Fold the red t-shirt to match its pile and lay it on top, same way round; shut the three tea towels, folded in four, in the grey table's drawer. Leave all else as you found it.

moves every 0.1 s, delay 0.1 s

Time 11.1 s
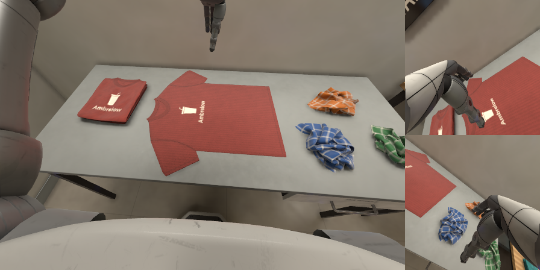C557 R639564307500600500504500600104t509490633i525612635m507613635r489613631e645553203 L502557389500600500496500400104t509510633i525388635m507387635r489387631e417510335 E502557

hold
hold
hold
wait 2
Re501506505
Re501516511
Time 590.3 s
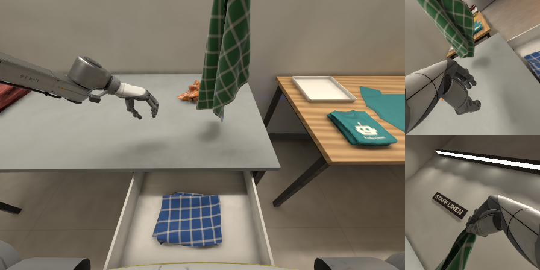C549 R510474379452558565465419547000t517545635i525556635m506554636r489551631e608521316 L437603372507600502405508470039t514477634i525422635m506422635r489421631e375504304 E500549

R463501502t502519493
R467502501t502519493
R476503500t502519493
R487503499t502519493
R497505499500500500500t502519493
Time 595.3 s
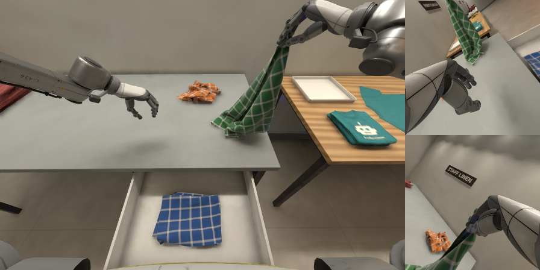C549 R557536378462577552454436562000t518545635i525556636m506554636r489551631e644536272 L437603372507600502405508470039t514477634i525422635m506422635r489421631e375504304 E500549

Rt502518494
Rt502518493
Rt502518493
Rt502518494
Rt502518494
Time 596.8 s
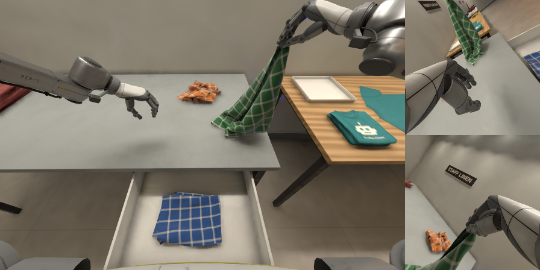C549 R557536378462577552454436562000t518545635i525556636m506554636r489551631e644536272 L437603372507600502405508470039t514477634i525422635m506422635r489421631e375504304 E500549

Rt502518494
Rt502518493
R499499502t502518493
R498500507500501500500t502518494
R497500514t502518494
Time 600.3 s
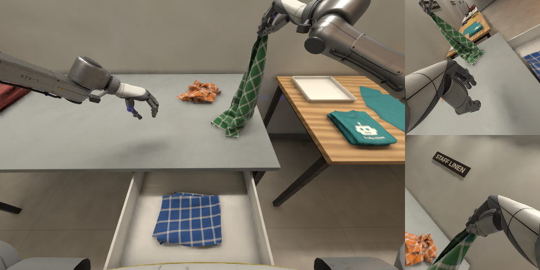C549 R551539412467577555461436566000t518545635i525556636m506554636r489551631e628548301 L437603372507600502405508470039t514477634i525422635m506422635r489421631e375504303 E500549

Rt502518494 L509499499500501500500e503505506
Rt502518494 L518500499e505507509
Rt502518494 L529500500500502501500e510509514
Rt502518493 L538501500500502501500e514510518
Rt502518493 L542501500500502501500e518509520
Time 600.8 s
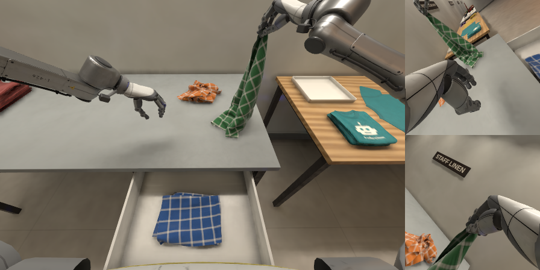C549 R551539412468577555461436566000t518546636i525556636m506555636r489551631e628548302 L449603372506600501404506472039t514477634i525422635m506422635r489421631e379506308 E500549

Rt502518493 L543502500500502501500
Rt502518494 L542502499500502500500
Rt502518494 L541503500500502500500
Rt502518494 L540504500500502500500
Rt502518494 L540504500500502501500
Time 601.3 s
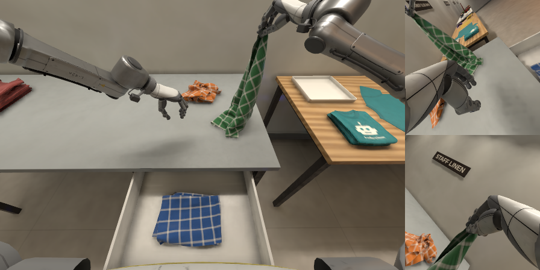C549 R551539412467577555461436566000t518546636i525556636m506554636r489551631e627548301 L471605372505600500403505476039t514477634i525422635m506422635r489421631e392508318 E500549

Rt502518494 L540505500501502501500
Rt502518493 L540505500501502501500
Rt502518493 L539506500500502500500
Rt502518493 L538506500500502500500
Rt502518494 L538508500
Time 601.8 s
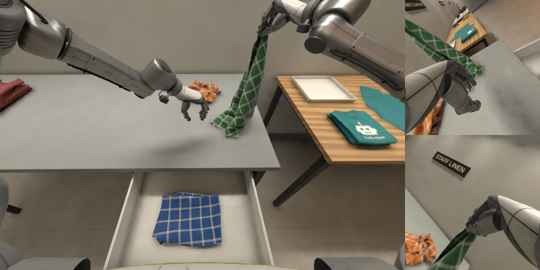C549 R551539412467577555461436566000t518545635i525556636m506554636r489551631e627548301 L490608373503600500402503479039t514477634i525422635m506422635r489421631e406509325 E500549

Rt502518494 L538509500501502500500
Rt502518494 L537511500501502500500
Rt502518494 L537513500501502501500
Rt502518493 L537516500500502501500
Rt502518493 L535517500500502500500
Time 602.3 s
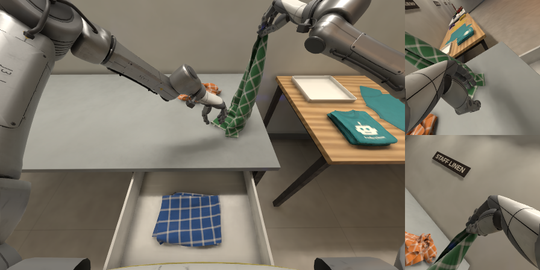C549 R551539412467577555461436566000t518546636i525556636m506555636r489551631e627548301 L511615373501600500401501483039t514477634i525422635m506422635r489421631e424513331 E500549

Rt502518493 L528514500
Rt502518494 L519510500501501500500
Rt502518494 L510505499
Rt502518494 L502501499
Rt502518494
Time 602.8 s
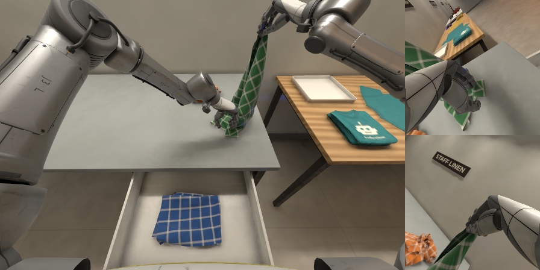C549 R551539412467577555461436566000t518546636i525556636m506554636r489551631e627548301 L522621373500600500401500485039t514477634i525422635m506422635r489421631e436520334 E500549

Rt502518494
Rt502518493
Rt502518493
Rt502518493
Rt502518494 L498499499
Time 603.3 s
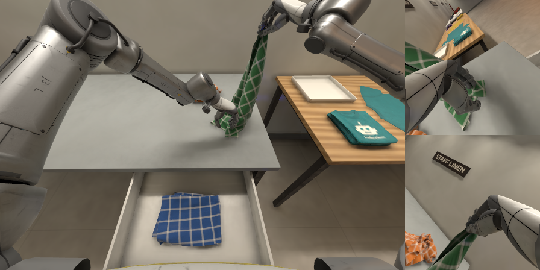C549 R551539412467577555461436566000t518545635i525556636m506554636r489551631e627548301 L522621374501600500401501485039t514477634i525422635m506422635r489421631e436520334 E500549

Rt502518494
Rt502518494
Rt502518494
Rt502518494
Rt502518493
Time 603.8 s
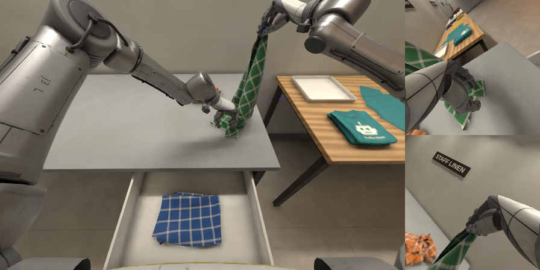C549 R551539412467577555461436566000t518546636i525556636m506555636r489551631e627548301 L522621374501600500401501485039t514477634i525422635m506422635r489421631e436520334 E500549

Rt502518493
Rt502518493
Rt502518494
Rt502518494 L503501498500501499500
Rt502518494 L507505498500502499500
Rt502518494 L511511498500504500500
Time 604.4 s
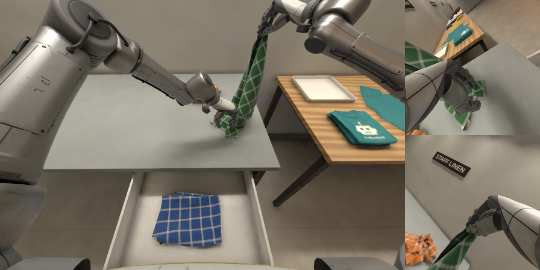C549 R551539412467577555461436566000t518546636i525556636m506554636r489551631e627548301 L523621373501600500401501486039t514477634i525422635m506422635r489421631e437522334 E500549

Rt502518494 L513515498500505500500
Rt502518493 L511518498500505500500
Rt502518493 L506519498501504500500
Rt502518493 L502517498501503500500
Rt502518494 L499513498
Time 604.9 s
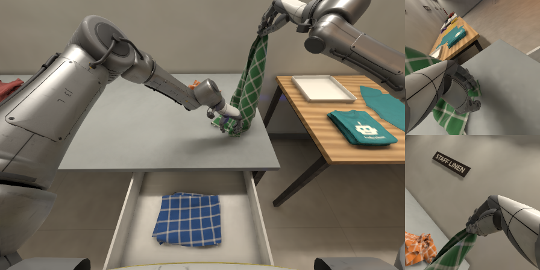C549 R551539412467577555461436566000t518545635i525556636m506554636r489551631e627548301 L528630373501600500400501494039t514477634i525422635m506422635r489421631e442531336 E500549

Rt502518494 L499507499
Rt502518494
Rt502518494
Rt502518493 Lm500499500
Rt502518493 Lm500499501
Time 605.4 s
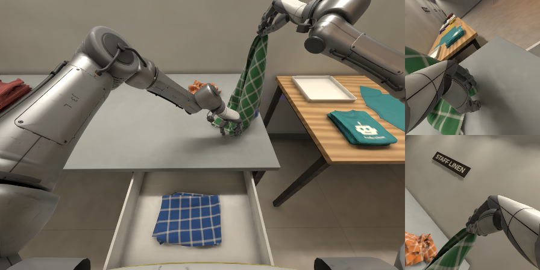C549 R551539412467577555461436566000t518546636i525556636m506554636r489551631e627548301 L528633373501600500400501495039t514477634i525422635m506422635r489421631e442533336 E500549

Rt502518493
Rt502518494 L498501498m500499501
Rt502518494
Rt502518494
Rt502518494 Lm500498501
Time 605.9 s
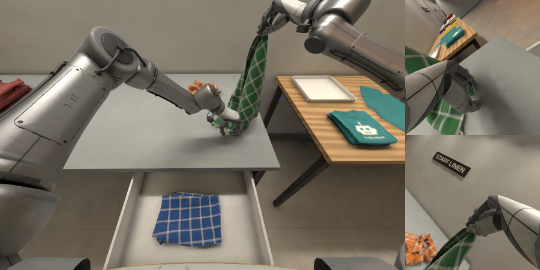C549 R551539412467577555461436566000t518545636i525556636m506554636r489551631e627548302 L528633373501600500400501495039t514477634i525422635m506422635r489421631e442533336 E500549

Rt502518494
Rt502518493 L499501499
Rt502518493
Rt502518493
Rt502518494
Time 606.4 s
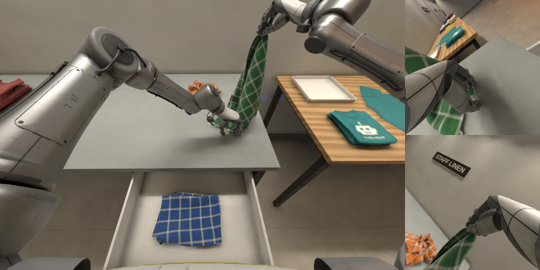C549 R551539412467577555461436566000t518545635i525556636m506554636r489551631e627548302 L528633373501600500400501495039t514477634i525422635m506422635r489421631e442533336 E500549

Rt502518494 Lr500499500
Rt502518494
Rt502518494
Rt502518494
Rt502518493
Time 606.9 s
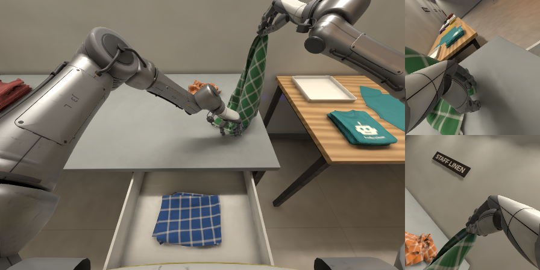C549 R551539412467577555461436566000t518546636i525556636m506554636r489551631e627548302 L528633373501600500400501495039t514477634i525422635m506422635r489420631e442533336 E500549

Rt502518493 Lm500500501r500501500
Rt502518493 Lt500497500i500504500m500504500r500505500
Rt502518494 L499500499m500505500
Rt502518494 Lt500497501i500504500m500505500r500505500
Rt502518494 Lt500497501i500504500m500505500r500505500
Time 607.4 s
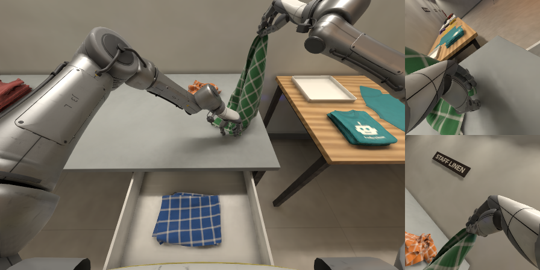C549 R551539412467577555461436566000t518545635i525556636m506554636r489551631e627548301 L529633373501600500400501495033t514475634i525425635m506426635r489425631e442533336 E500549

Rt502518494 L498500498499500500500t501497500i500504500m500505500r500505500
Rt502518494 Lt501495500i500504500m500505500r500505500
Rt502518493 Lt501495500i500504500m500505500r500505500
Rt502518493 Lt501496500i500504500m500504500r500505500
Rt502518493 Lt501496500i500504500m500504500r500505500
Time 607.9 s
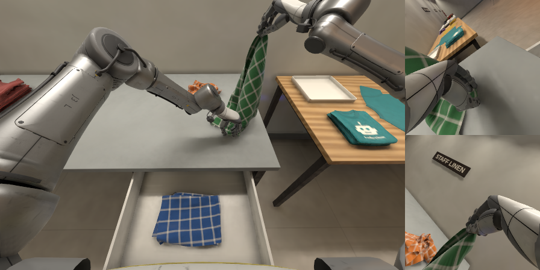C549 R551539412467577555461436566000t518546635i525556636m506554636r489551631e627548301 L528633373502600500400501495020t515469634i525431635m506433635r489433631e442533336 E500549

Rt502518494 Lt501495500i500505500m500504500r500505500
Rt502518494 Li500505500m500504500r500505500
Rt502518494 Lt501496500i500505500m500504500r500506500
Rt502518494 Lt501496500i500505500m500504501r500506500
Rt502518494 Lt501496500i500505500m500504501r500506500
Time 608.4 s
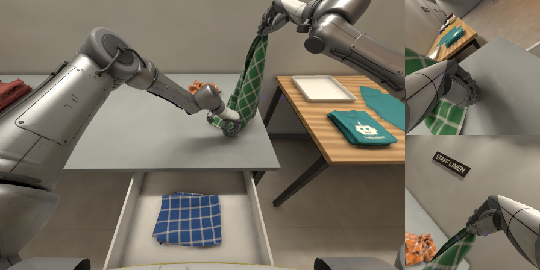C549 R551539412467577555461436566000t518545636i525556636m506554636r489551631e627548301 L528633373501600499400501495007t516462634i525439635m506440635r489441632e442533336 E500549

Rt502518493 Lt501496500i500505500m500504500r500506500
Rt502518493 Lt501496500i500505500m500505500r500505500
Rt502518493 Lt501496500i500506499m500504500
Rt502518494 Lt501496500m500504500
Rt502518494 Lt501495500
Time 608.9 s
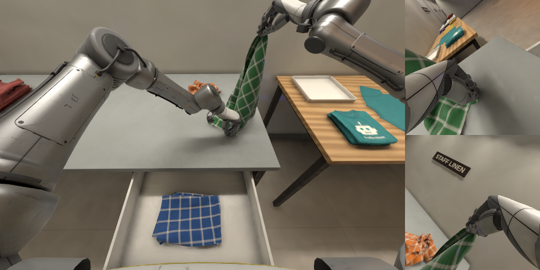C549 R551539412467577555461436566000t518545635i525556636m506554636r489551631e627548301 L528633373501600499400501495000t517457635i525446636m506447635r489449632e442533336 E500549

Rt502518494 Lt501494500
Rt502518494 Lt501493499i499502499m500499500
Rt502518494 Lt501492497i499504498m500502499
Rt502518493 Lt502486495i498508497m500504499
Rt502518493 Lt502483493i497511496m500506498
